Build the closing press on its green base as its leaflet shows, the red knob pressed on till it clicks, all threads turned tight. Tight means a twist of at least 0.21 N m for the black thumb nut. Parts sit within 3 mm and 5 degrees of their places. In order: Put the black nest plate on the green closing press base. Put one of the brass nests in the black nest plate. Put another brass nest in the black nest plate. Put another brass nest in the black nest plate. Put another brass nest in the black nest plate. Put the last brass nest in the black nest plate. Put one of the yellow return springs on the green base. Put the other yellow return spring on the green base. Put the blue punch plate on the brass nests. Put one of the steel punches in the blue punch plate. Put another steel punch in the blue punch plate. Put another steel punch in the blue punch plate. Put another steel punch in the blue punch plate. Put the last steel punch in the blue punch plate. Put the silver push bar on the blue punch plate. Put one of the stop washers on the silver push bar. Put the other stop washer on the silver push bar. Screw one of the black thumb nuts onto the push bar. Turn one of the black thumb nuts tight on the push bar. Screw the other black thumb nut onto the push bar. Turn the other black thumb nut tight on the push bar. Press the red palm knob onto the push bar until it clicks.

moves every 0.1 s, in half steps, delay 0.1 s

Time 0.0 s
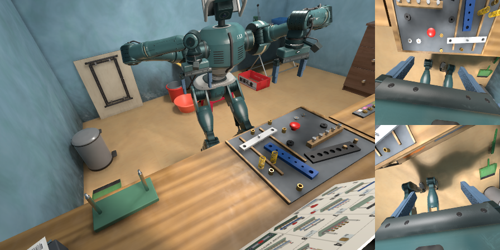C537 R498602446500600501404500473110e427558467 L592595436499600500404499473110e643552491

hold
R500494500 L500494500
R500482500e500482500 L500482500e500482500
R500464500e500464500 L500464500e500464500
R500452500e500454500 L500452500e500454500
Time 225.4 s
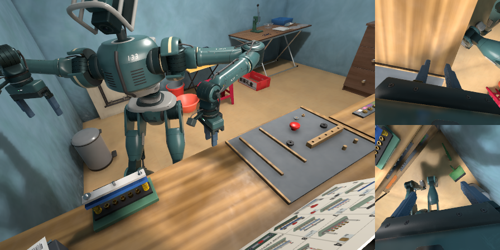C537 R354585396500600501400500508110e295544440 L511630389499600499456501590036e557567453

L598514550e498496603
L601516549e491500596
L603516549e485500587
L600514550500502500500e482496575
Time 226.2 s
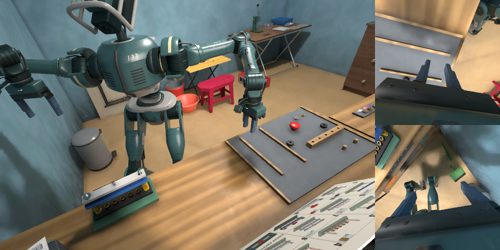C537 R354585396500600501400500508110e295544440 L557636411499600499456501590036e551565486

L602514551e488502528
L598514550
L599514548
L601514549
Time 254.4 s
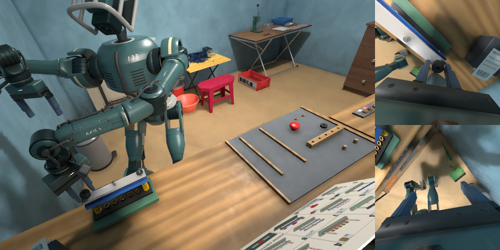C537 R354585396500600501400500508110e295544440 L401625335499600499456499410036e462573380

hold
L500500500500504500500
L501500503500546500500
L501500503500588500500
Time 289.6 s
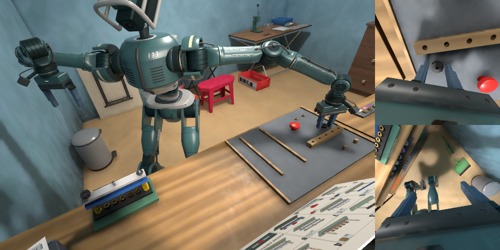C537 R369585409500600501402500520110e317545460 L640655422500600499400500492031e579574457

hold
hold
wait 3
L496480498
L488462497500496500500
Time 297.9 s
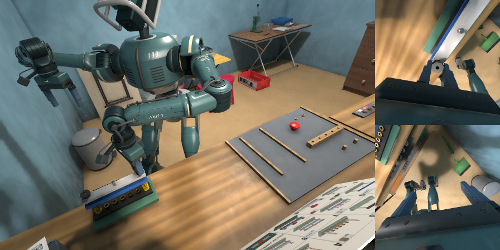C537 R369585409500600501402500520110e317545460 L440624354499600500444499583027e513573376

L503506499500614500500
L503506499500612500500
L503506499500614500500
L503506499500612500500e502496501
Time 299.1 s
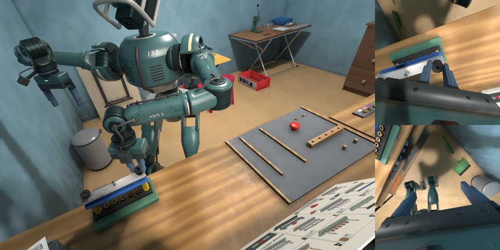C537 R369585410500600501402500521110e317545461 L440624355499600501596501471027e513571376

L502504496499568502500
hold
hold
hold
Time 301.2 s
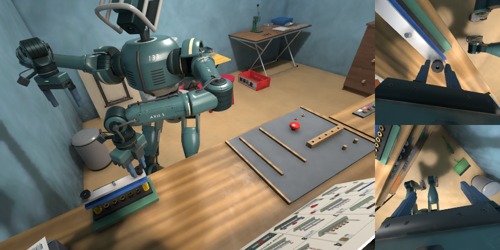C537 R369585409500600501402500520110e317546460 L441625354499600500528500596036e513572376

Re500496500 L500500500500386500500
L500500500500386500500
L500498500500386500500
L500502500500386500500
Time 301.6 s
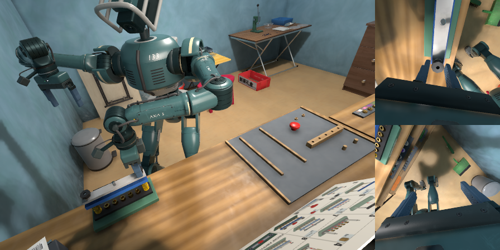C537 R369585409500600501402500520110e317546461 L441625354499600500439499579036e513571376

L498500499500386500500
L499500502500386500500
L500500500500386500500e500500500
L500500500500388500500
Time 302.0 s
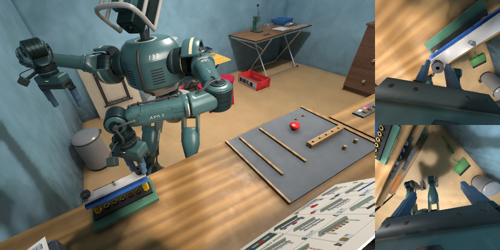C537 R369585409500600501402500520110e317545461 L440625354499600500402499518036e513572376

L500500500500388500500
L500500500502386501500e500500500
L500500500502390501500
L500500500500418500500
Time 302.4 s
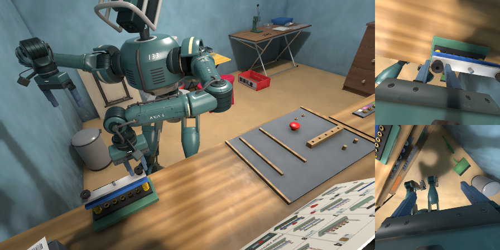C537 R369585409500600501402500520110e317545461 L441625354499600500425499434036e513572376

L500502500500450500487
L500500500500480500500
L500500500500504500500
L500500500500546500500
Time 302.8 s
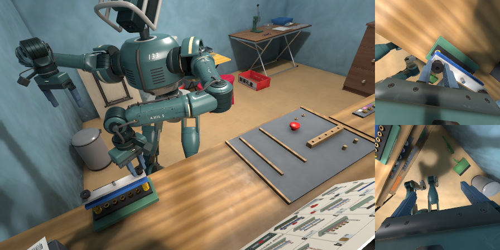C537 R369585409500600501402500521110e317545461 L440625354499600500433499426027e513573376

L500500500500586500500
L500500500500608500500e500492500
Re500504500 L500500500500614500500
L500500500500614500500
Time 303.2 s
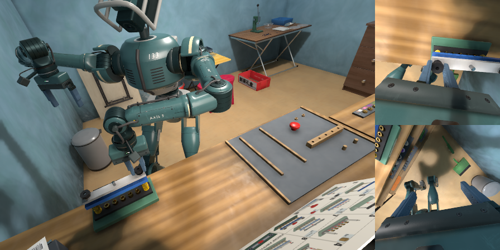C537 R369585409500600501402500521110e317545461 L440625354499600500401499488027e513572376

L502500501500614500500e502498501
Re500500500 L502500501499614502500
L502500501499614502500e503494499
L502500501500612500500
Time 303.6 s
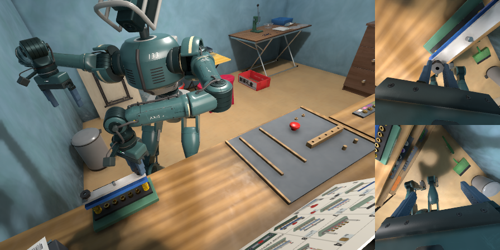C537 R369585409500600501402500521110e317546460 L440625354498600500424499566027e513572376

L502500501500612500500
L502500501500614500500
L502500501500616500500e500494500
L503500499500614500500
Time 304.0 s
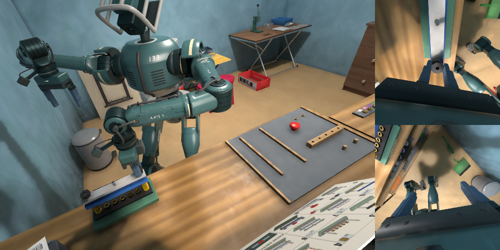C537 R369585409500600501402500520110e317546460 L440625354498600501497499600027e513572376

L503500499498614499500
L503500499498612499500
L503500499500616500500e502496501
L503500499500614500500
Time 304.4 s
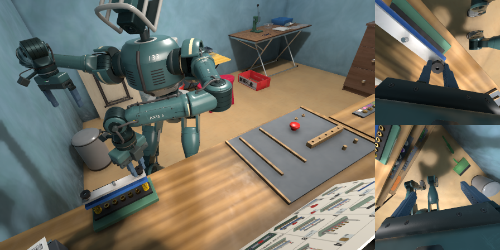C537 R369585409500600501402500520110e317546460 L440625355499600501573500569027e513572376

L503500499499612502500
L501500498499614502500
L501500498499612502500e502496501
Re500504500 L501500498497612501500
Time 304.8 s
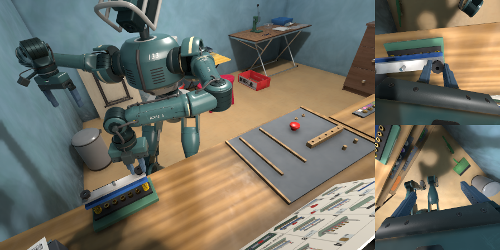C537 R369585409500600501402500521110e317545461 L440625355499600501598501482027e513572376

L501500498497608501500e502496501
Re503506499 L501500498500582500500
L501500498500554500500e500494500
Re502508501 L501500498500524500500
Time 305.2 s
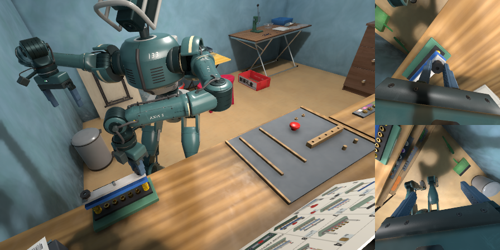C537 R369585409500600501402500520110e317545461 L440625355499600501578501437027e513572376

Le502494501
Re500504500
hold
hold
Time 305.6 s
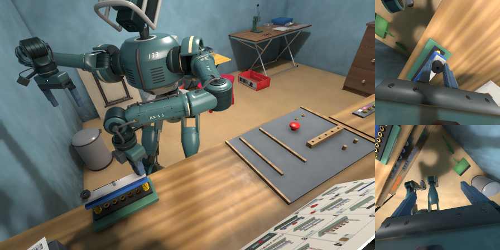C537 R369585409500600501402500521110e317546461 L440625355499600501575501434027e513572376

L500500500500500500500
hold
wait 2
L501500498500498500510
L501500498500488500509
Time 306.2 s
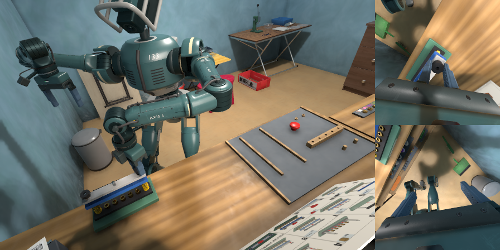C537 R369585409500600501402500520110e317545460 L440625355499600501575501434027e513572376

L500500500500452500500
L500500500500414500500
L500500500500392500500e500500500
L500500500500388500500
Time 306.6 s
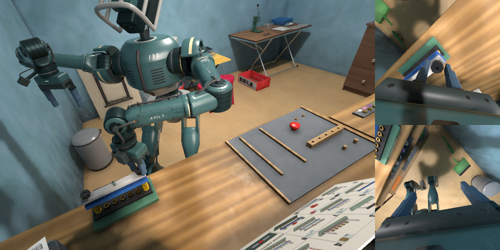C537 R369585409500600501402500520110e317545461 L441625354499600500598501482036e513573376

L500500500500386500500
L500500500500388500500e500500500
L500500500501386498500
L500500500501386498500
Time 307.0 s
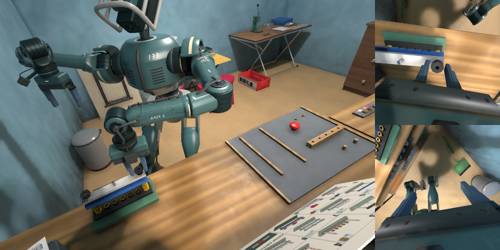C537 R369585409500600501402500520110e317545461 L441625354498600500585501552036e513573376

L499502502500386500500
L499500502500386500500e502498501
L500498500500388500500
L499498497500386500500
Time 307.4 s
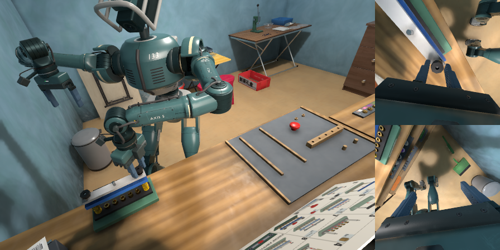C537 R369585409500600501402500520110e317544461 L441625354499600500519500598036e513573376

L500502500500384500500e500504500
L500500500500386500500
L500500500500386500500
L500500500502386501500e500500500
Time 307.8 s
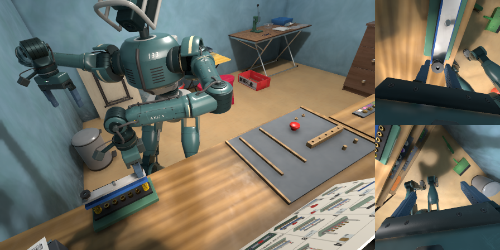C537 R369585409500600501402500521110e317545461 L440625354499600500440499580036e513574376

L500500500502386501500
L500500500500386500500
L500502500501388498500
L500500500501386498500e500500500
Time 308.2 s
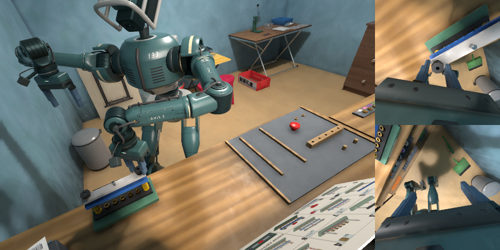C537 R369585409500600501402500520110e317544461 L440625354499600500400499509036e513575377

L500498500500386500500
L500498500500392500500
L500500500500420500500
L500502500500452500487
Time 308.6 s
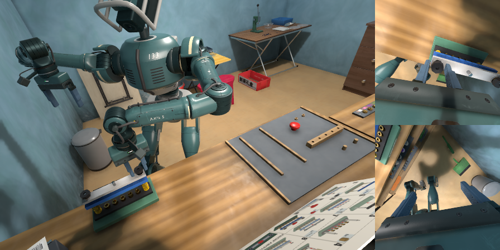C537 R369585409500600501402500520110e317545461 L441625354499600500427499431036e513576376

L499500502500480500500
L500500500500504500500
L500500500500546500500e503492499
L500500500500586500500
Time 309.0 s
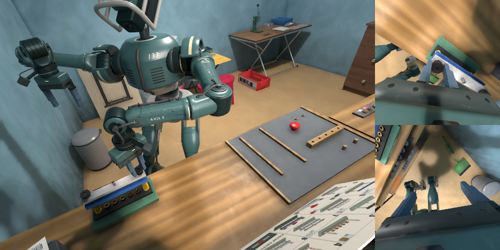C537 R369585409500600501402500520110e317545461 L440625354499600500424499435027e513575376

L500500500500608500500
L500500500499612502500
L500500500499614502500e502492501
L500500500500614500500
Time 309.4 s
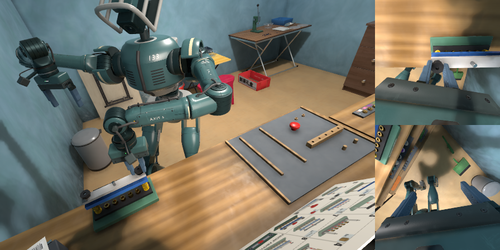C537 R369585409500600501402500520110e317545461 L440625354499600500400499499027e513575376

L502500501500614500500
L502500501500614500500
L502500501500612500500
L502500501500614500500e503494499
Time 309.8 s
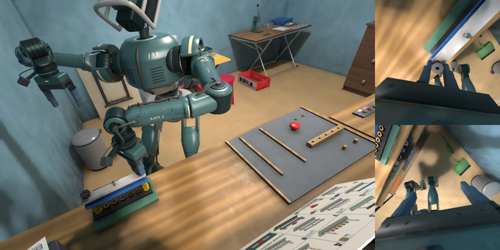C537 R369585409500600501402500521110e317545461 L440625354499600500440499580027e513574376

L502500501500614500500
L502500501500614500500
L502500501500614500500
L503500499500612500500e500492500
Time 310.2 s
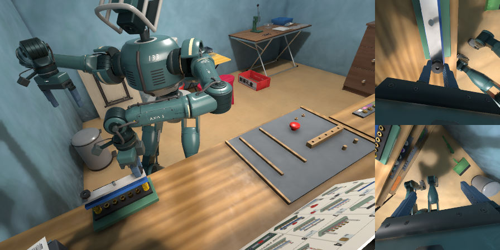C537 R369585409500600501402500520110e317546460 L440625354498600500519500598027e513574376

L503500499500616500500
L503500499500614500500
L503500499500614500500
L503500499499614502500e502494501
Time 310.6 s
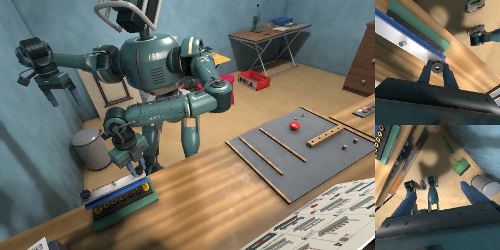C537 R369585409500600501402500520110e317545461 L440625355499600501580501560027e513573376

Re500502500 L501500498499614502500
L501500498499612502500e501496498
Re503508499 L501500498500612500500
L501500498500608500500
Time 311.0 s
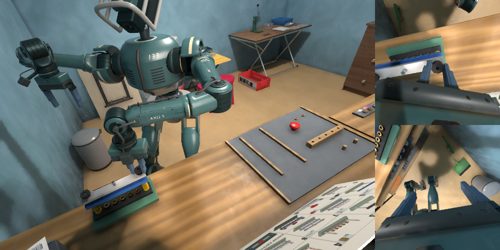C537 R369586409500600501402500521110e317546460 L440625355499600501598501482027e513572376

L501500498499582502500
L501500498499548502500
L501500498500522500500
hold
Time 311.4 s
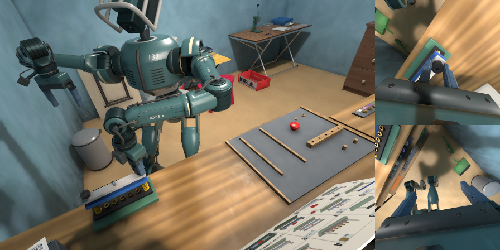C537 R369585409500600501402500520110e317545461 L440625355499600501577501436027e513572376

hold
L501500498500498500510
L501500498500488500509
L500500500500452500500
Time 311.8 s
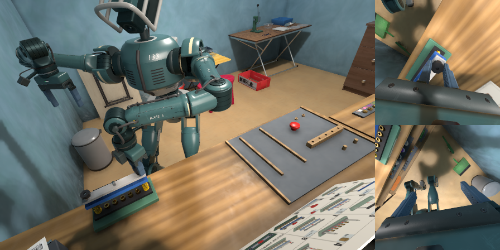C537 R369585409500600501402500520110e317545461 L441625354499600501578501437037e513572376

L499500502500414500500
L500500500500392500500
L500500500500386500500
L500500500500386500500e500498500
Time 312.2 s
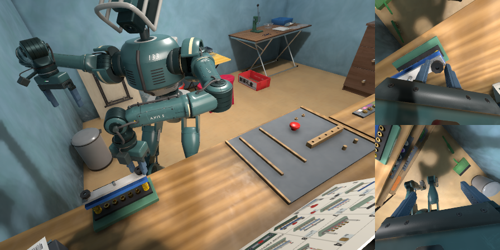C537 R369585409500600501402500520110e317545461 L441625354498600500600502503036e513573376

L500500500501386498500
L500500500501386498500
L500500500500386500500
L500500500500386500500e502500501
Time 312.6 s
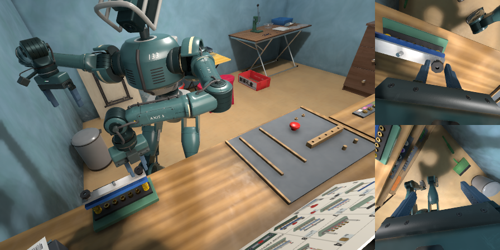C537 R369585409500600501402500520110e317545461 L441625354499600500572501570036e513574376

L500500500500388500500
L500500500500386500500
L500500500500386500500e500502500
L500500500500386500500
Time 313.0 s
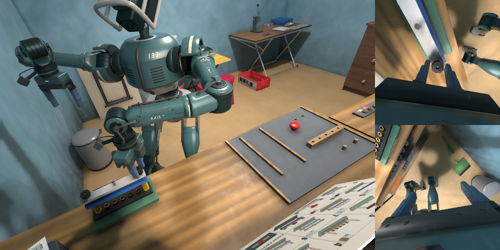C537 R369585409500600501402500521110e317545461 L441625354498600500488500599036e513574376

L500500500500384500500
L500500500502386501500e498500499
L500500500502386501500
L500500500501388498500
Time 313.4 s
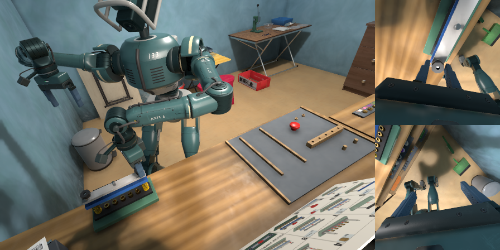C537 R369585409500600501402500520110e317545461 L441625354498600500418499557036e513574376

L500500500501386498500
L500500500500386500500e500500500
L500500500500384500500
L500500500500386500500
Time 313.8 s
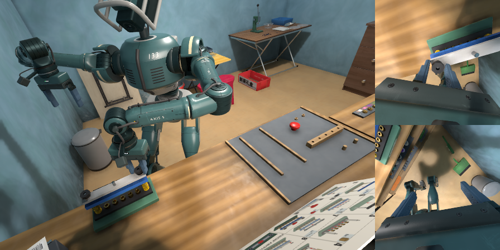C537 R369585409500600501402500520110e317545461 L441625354499600500403499477036e513575376

L499500502500392500500e500502500
L499500502500418500500
L500500500500450500486
hold
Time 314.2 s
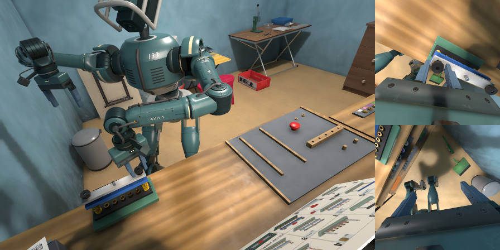C537 R369585409500600501402500520110e317545461 L441625354499600500432500426032e513575377

L500500500500504500500
L500500500500546500500
L500500500500586500500
L500500500500608500500
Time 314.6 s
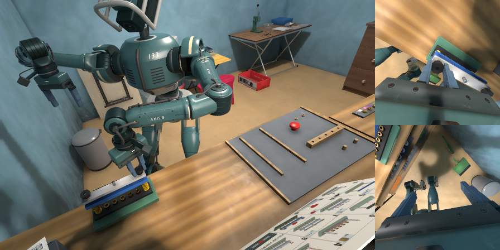C537 R369585409500600501402500520110e317545461 L440625354499600500419499441027e513576377

L500500500500614500500e503492499
L500500500500614500500
L502500501500614500500
L502500501499614502500
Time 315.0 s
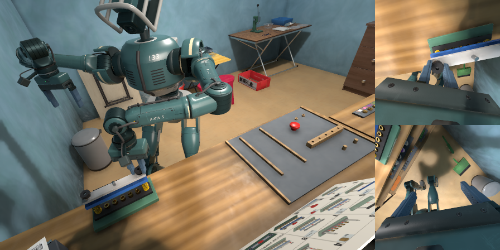C537 R369585409500600501402500521110e317546461 L440625354499600500404499529027e513575376

L502500501500614500500e502492501
L502500501500614500500
L502500501500614500500
L502500501500612500500
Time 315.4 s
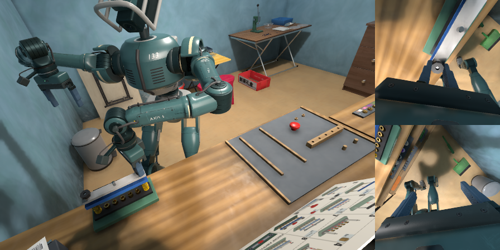C537 R369585409500600501402500520110e317545461 L440625354498600500449499586027e513574376

L502500501500612500500
L502500501500614500500e500492500
Re500504500 L503500499500616500500
L503500499500616500500
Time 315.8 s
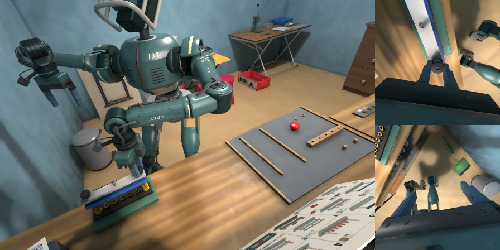C537 R369585409500600501402500521110e317545461 L440626354498600501539500592027e513573376

L503500499500614500500e501496498
Re500498500 L503500499500612500500
L503498499500612500500
L503500499499614502500
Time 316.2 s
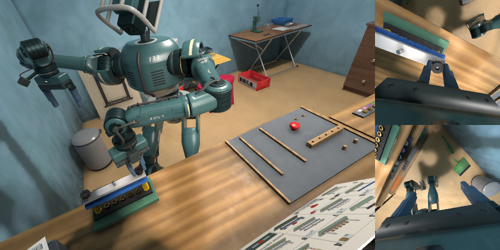C537 R369585409500600501402500520110e317545460 L440626355499600501590501543027e513571376

L501500498499614502500
L501498498499614502500
L501498498499606502500
L501498498499582502500
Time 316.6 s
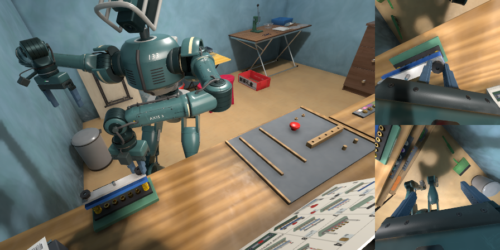C537 R369585409500600501402500520110e317545461 L440626355499600501589501454027e513572376

L501498498499550502500
L501498498499522502500
hold
hold
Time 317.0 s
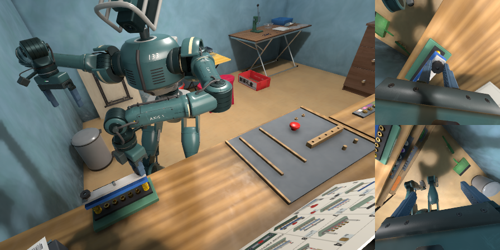C537 R369585409500600501402500521110e317545461 L440626355499600501576501435027e513573376

L501498498500498500510
L501498498500488500509
L500500500500452500500
L499502502500414500500e500498500
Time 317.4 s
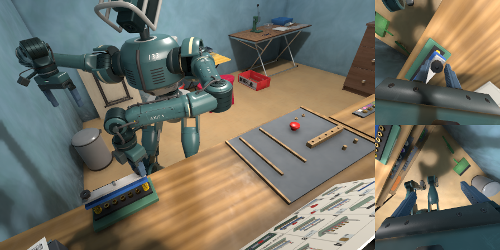C537 R369585409500600501402500520110e317545461 L441625354499600500585501447036e513573376

L499500502500394500500
L500500500500388500500
L500502500500386500500
L500500500500386500500e500498500
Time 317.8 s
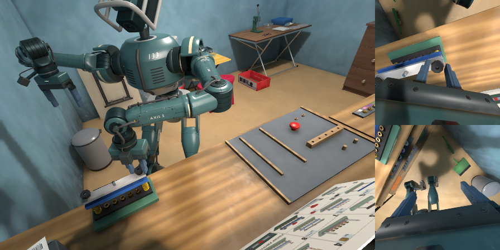C537 R369585409500600501402500520110e317545461 L441626354498600500597501524036e513573376

L500500500500386500500
L500500500500386500500
L500500500503386499500e498502499
L500500500503386499500
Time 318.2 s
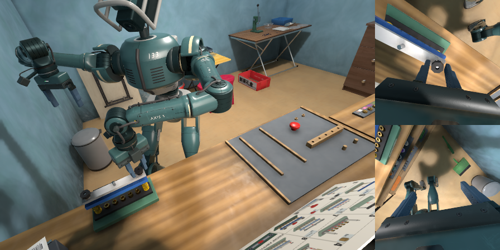C537 R369585409500600501402500521110e317545461 L441626354498600500556501583036e513573376

L500500500500386500500
L500498500500386500500e500500500
L500500500500386500500
L498500499500386500500
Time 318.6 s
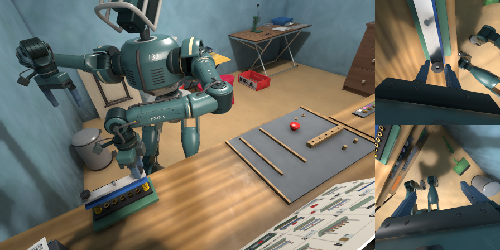C537 R369585409500600501402500520110e317545461 L441625354498600500477499597036e513574376

L499502502500386500500e498502499
L500500500500386500500
L500498500500386500500
L500498500502386501500
